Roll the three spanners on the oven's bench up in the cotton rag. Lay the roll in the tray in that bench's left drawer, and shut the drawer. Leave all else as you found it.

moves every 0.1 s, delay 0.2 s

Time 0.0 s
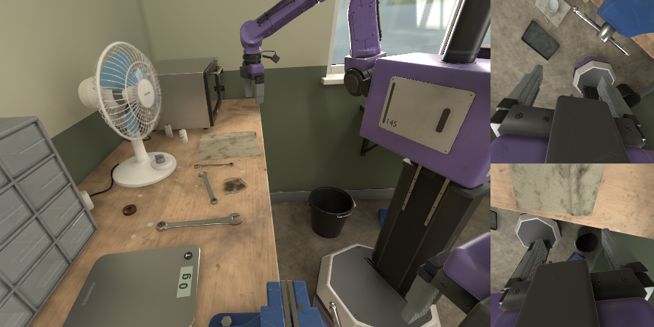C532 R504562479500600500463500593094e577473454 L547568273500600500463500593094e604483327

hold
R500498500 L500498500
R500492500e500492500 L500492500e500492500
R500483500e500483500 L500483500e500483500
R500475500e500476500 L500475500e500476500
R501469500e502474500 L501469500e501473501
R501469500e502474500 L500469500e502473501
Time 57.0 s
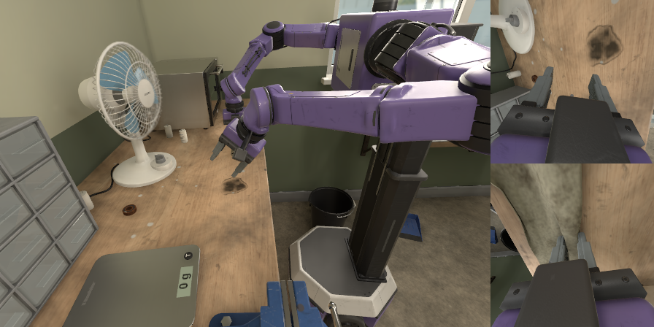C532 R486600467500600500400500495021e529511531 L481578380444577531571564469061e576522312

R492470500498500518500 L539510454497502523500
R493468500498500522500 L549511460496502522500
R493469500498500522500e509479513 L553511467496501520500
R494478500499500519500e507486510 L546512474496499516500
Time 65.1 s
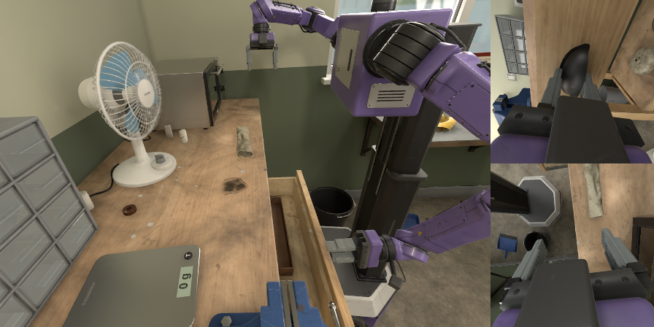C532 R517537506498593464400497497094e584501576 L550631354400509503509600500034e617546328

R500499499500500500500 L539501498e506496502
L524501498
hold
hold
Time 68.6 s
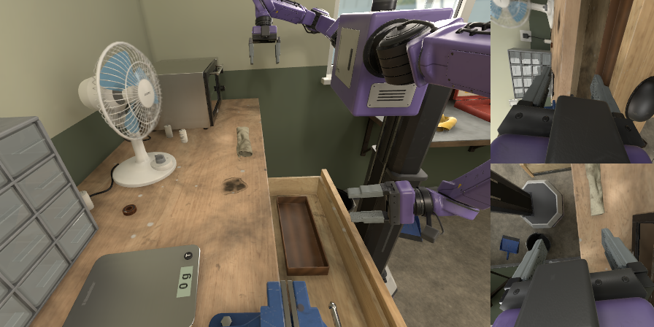C532 R518534508499593463400497497094e585501576 L555597366407523529522597495068e592511312

L437487515512514494500
L436486515511513491500
L438483514509511487500
L439481514506510484500
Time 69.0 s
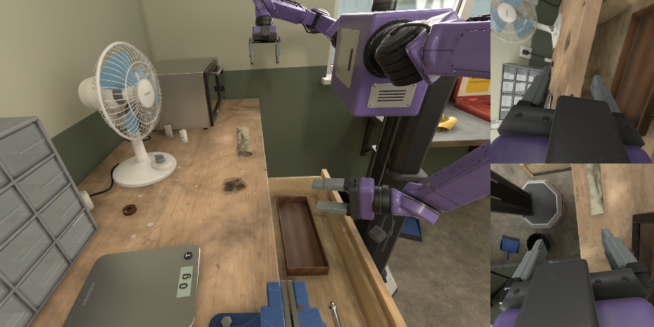C532 R518534508499593463400497497094e585501576 L533593372415522548528596505068e592504312

L441479515503508481500
L442480517501506480500
L444481521499504478500
L448482525497502479500
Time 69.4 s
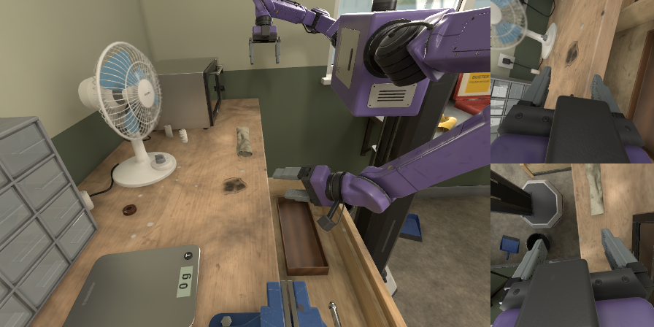C532 R518534508499593463400497497094e585501576 L513587378427536558548587506068e592500313

L461485524496500483500e492525494
L475490520495499488500
L483493514495498492500
L486495513496498493500
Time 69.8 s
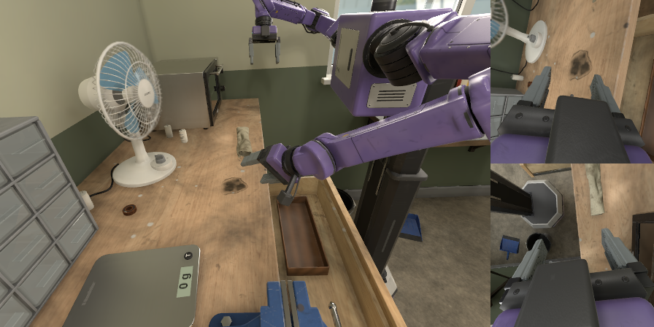C532 R517534508499593463400497497094e585501576 L498582387438554558566575501068e588507312

L487496513496498494500
L486497516496498493500
L482497528493496489500
L478497541490495485500
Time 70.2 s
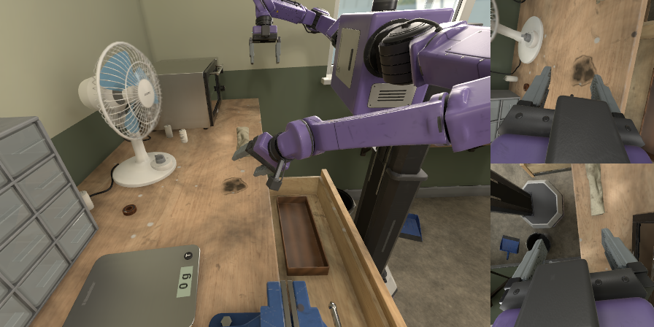C532 R518534508499593463400497497094e585501576 L493580392442562553572569499068e583513311

L477498552488493483500
L479500557487492483500
L484501560486491484500
L488502562486492484500
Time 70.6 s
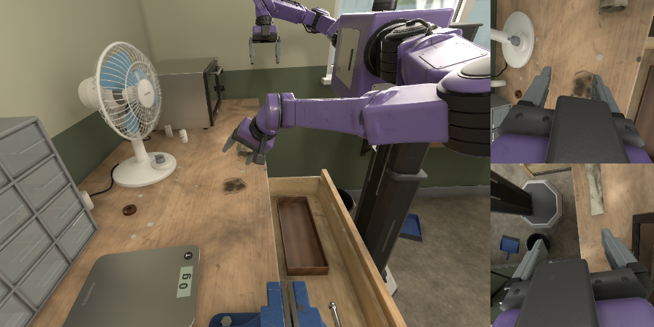C532 R518534508499593463400497497094e585501576 L486580408452578540584554497068e556519316

L493503563486492484500
L496504564487492484500
L501506564487492484500
L506507564488493483500e451492583
